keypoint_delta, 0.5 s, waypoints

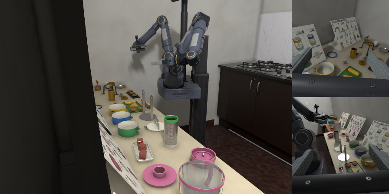R -62 180 1844, 11 7 -99, -99 1 -11, 110. L 67 210 1343, -88 13 46, 46 0 89, 110. Base. Camera 572, -1 31 95, 100 3 0

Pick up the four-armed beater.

R501499499500501499500501499 L501500499500500499500500499 B519475500
